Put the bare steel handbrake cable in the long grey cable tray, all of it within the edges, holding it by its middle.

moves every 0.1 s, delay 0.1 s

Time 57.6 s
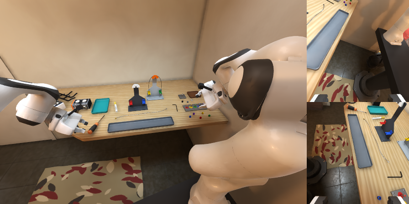C537 R569621410429569513504486599080e568536300 L409638372581559505531466411080e392540274

hold
R494503502500499499500
R485508505500498497496
R473515509500497494500
R463521513500496492494
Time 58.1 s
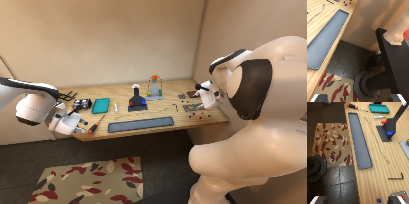C537 R565623412431571512502485599080e568536301 L409638372581559505531466411080e392540274

R458524515500496490500
R457525515500496490497
R456525515501496490500
R456525516501496490500
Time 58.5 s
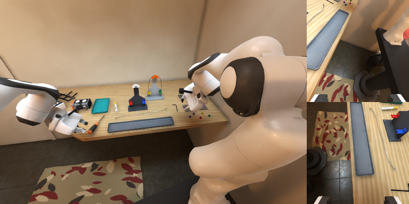C537 R544635419442581506492486599071e565535312 L409638372581559505531466411080e392540274

R457525516501495491500
R457525516500495491495
R457526517500496490500
R457526516501496490497
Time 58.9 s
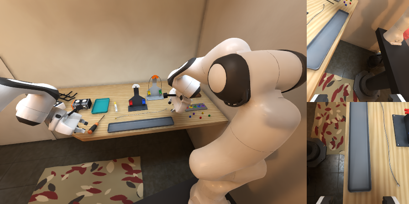C537 R528645425453588502484489598066e563536322 L409638372581559506531466411080e392540274

R458526516501495490500
R458526517501495491500
R458527518501495491500
R459527518501496491497
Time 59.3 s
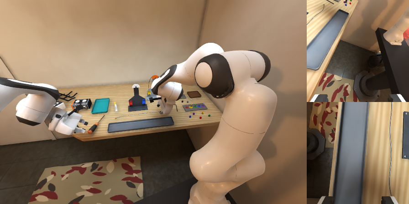C537 R507658433468595499474492596063e557543343 L409638373581559506531466411080e392540274

R459528518501496491500
R460528518501495491500
R461529519501495490500
R462530520501495490500
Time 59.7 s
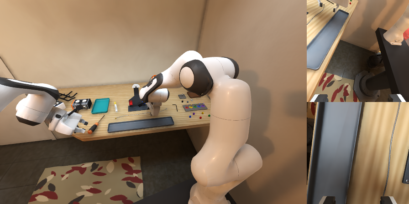C537 R492668440480598497467496594060e550550355 L409638372581559506531466411080e392540274

R467528518501496493500
R475524516501498496500
R482518513
R487514509
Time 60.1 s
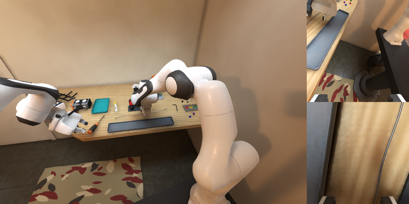C537 R479679447490599497462499593060e539563365 L409638372581559506531466411080e392540274

R493508506
hold
hold
hold
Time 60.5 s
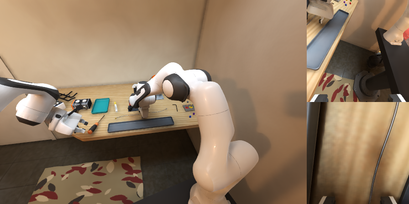C537 R476682449490599497462498593060e536568368 L409638373581559505531466411080e392540274

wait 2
R500501500
R500503500
R500505500
R500506500
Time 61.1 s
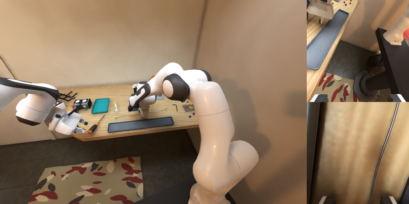C537 R476683449489599498463498593060e536568368 L409638373581559505531466411080e392540274

R500505500
R500503500
R500502501
R500502500
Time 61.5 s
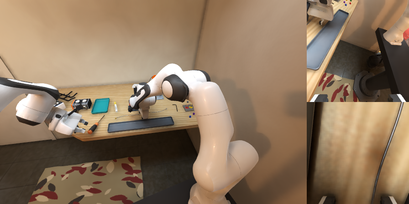C537 R476685449489599498462498593060e536569369 L409638373581559505531466411080e392540274

R500503500
R500504500
R500500500
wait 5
R500500501500500500475
hold
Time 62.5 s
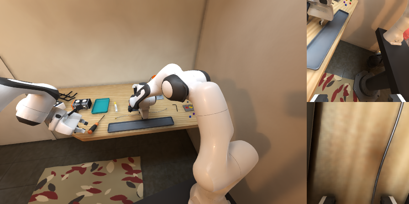C537 R476685449489599497462498593060e536569369 L409638372581559505531466411080e392540274

hold
hold
hold
hold
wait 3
